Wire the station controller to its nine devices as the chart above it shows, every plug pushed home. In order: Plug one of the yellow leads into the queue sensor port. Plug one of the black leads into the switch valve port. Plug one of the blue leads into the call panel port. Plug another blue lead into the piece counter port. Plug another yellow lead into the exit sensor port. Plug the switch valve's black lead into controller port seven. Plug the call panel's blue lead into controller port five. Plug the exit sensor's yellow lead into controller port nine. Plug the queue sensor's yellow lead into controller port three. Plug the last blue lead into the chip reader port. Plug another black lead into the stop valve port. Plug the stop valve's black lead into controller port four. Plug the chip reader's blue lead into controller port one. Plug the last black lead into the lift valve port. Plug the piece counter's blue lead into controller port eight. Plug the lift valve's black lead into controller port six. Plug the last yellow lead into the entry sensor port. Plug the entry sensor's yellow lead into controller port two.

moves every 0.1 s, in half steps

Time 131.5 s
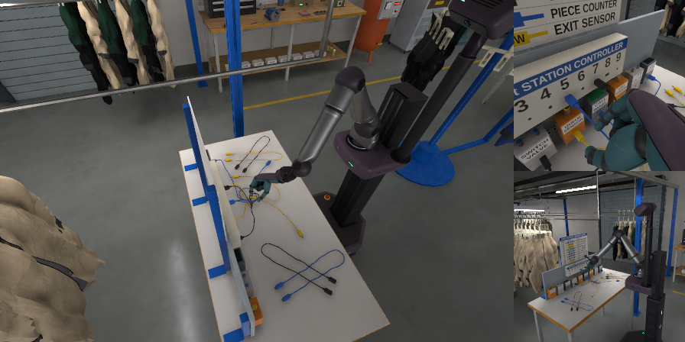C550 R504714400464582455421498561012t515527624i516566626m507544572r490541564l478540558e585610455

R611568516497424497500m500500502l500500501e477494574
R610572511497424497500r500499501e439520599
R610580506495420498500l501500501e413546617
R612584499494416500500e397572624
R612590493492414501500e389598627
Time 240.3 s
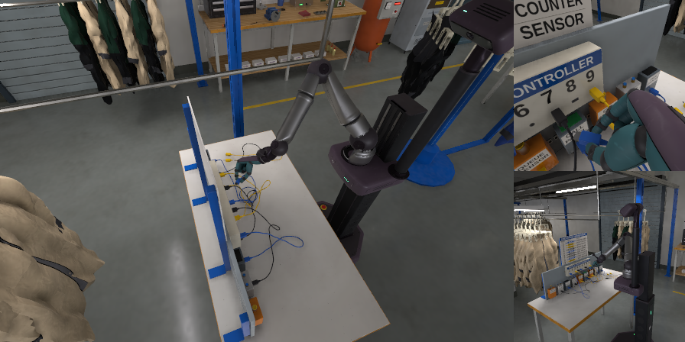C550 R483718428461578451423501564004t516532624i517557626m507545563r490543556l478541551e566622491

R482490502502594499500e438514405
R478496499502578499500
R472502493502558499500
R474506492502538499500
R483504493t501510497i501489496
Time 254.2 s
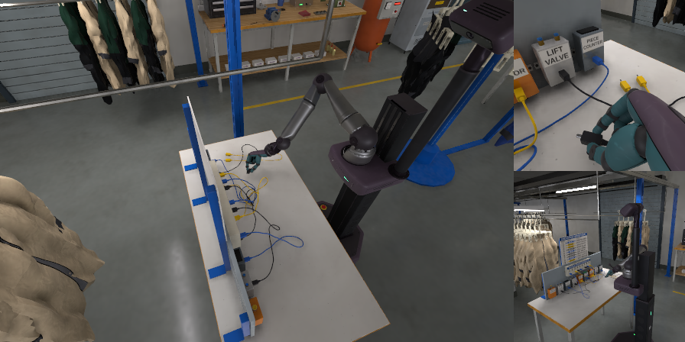C550 R496754472464578449419500558004t515532624i516558625m507545564r490542556l478542551e585658532

R563420377500524500500e450442454
R550414370500528500500e430448439
R539410368500532500500
R525408364500534500500
R510406363500536500500e393460387
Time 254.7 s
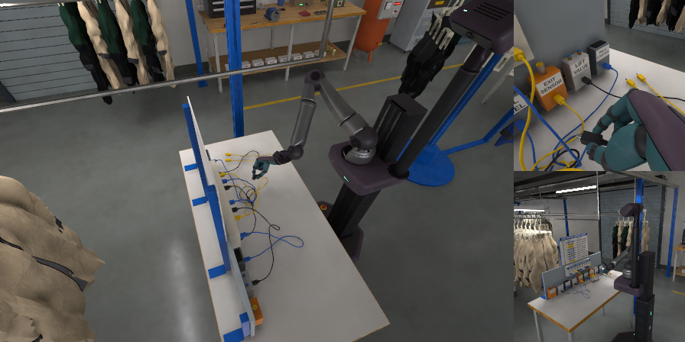C550 R503739450455578456431500572004t515532624i516558625m507545564r490542556l478542551e571648520

R495408362501538502500e389476373
R480410361501540502500t503515495m500500499r499501500
R461416361498540501500
R445424365498540501500
R431442380498536501500
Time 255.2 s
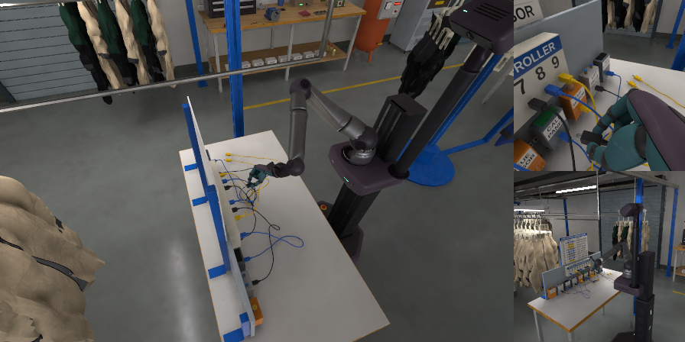C550 R497722424445578470452500588004t515533624i516558626m507545563r490543556l478542551e551644494

R424458397498530501500e439520379
R426478426500520500500e455528408
R436492448500512500500
R457498473
R476500487
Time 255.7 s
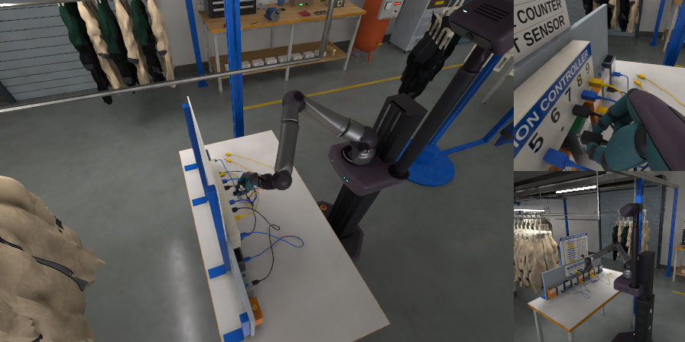C550 R482717409441578478465500594004t515533624i516558626m507545563r490543556l478542551e542648476

hold
hold
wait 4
R503498503
hold
hold
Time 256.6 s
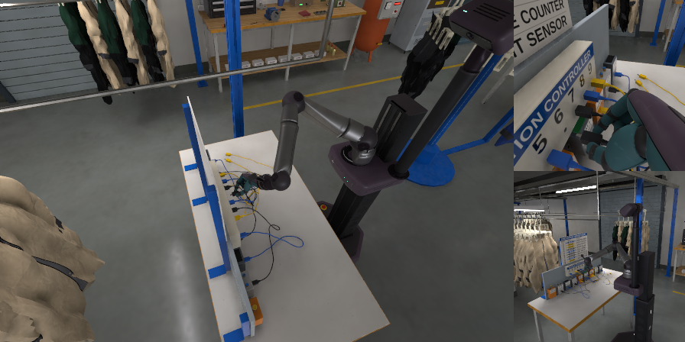C550 R482717409441578478465500594004t515533624i516558626m507545563r490543556l478542551e542648475

hold
R496500499500502500500
R489502499499504498500
R482502498501506497500
R480502498501506496500
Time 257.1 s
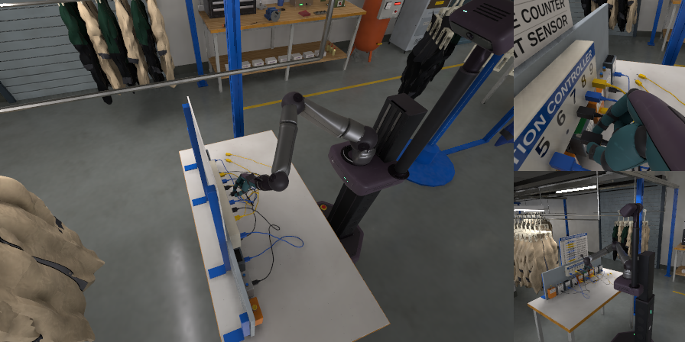C550 R480718409441578479467500594004t515533624i516558626m507545563r490543556l478542551e541649474

R482500498
R484500497
R486498496
R488498496
R490498495
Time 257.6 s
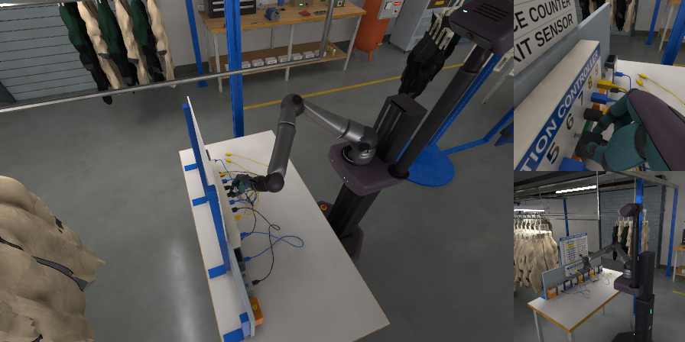C550 R476718408442579480468500595004t515533624i516558626m507545563r490543556l478542551e541650472

R490498497
hold
hold
hold
hold
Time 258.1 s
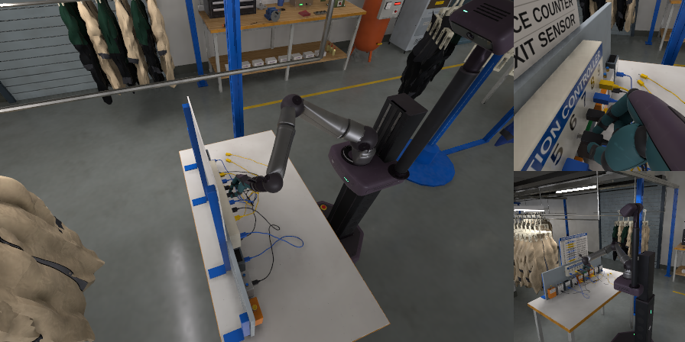C550 R476718408442579480468500595003t514533624i516558626m507545563r490543556l478542551e540650472

R497500497t504522492i504477490l500500501
R494500494t506531486i507469483
R491500493i506468482
R490500491t507532486i506466482l501500500
Rt507532485i507467482
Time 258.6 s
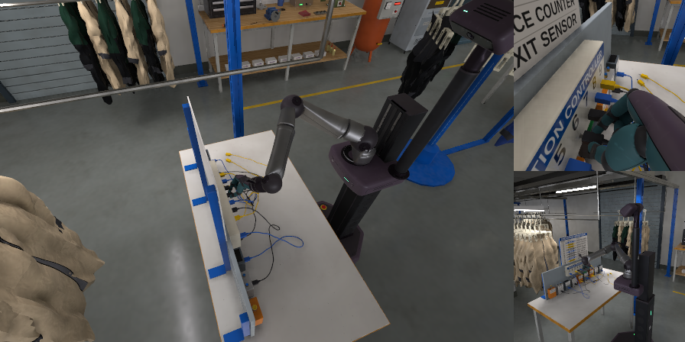C550 R475718407442579481469500595002t513534623i516558625m507545563r489543556l478542551e540650471

hold
hold
R493500492
R490500489
R487500487
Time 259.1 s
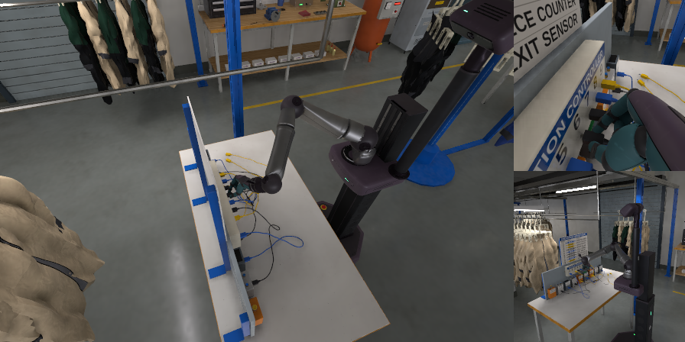C550 R475718407442579481469500595002t513535623i516559626m507545563r489543556l478542551e540650470

R485500486
hold
hold
Rt507530486
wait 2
R496502495
R502502499
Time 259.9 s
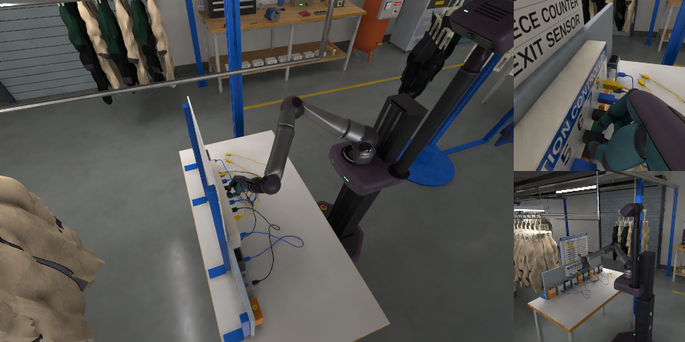C550 R474718406442579481469500595002t514535623i516559626m507545563r489543556l478542551e540651469

R504500501
R508500504
hold
hold
hold
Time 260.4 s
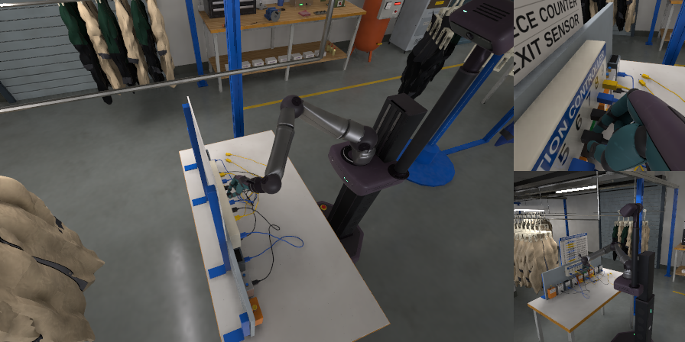C550 R474718407442579480468500595002t515534623i516559626m507545563r489543556l478542551e540650470

hold
R502498499t503516494i503482493
Rt499500500i500499500
R500498500t500498500i500502500
R503496501t500496500i500504500
R512478515t500494500i499506499m500500502r500499502l500499501
